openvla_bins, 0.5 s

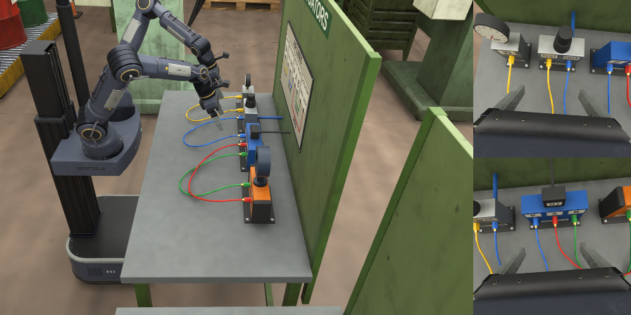R -64 -156 1573, 38 72 58, 5 62 -79, 110. L -72 -315 1776, 38 72 58, 3 62 -79, 110. Base. Camera 1027, 5 -79 -62

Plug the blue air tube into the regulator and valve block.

done
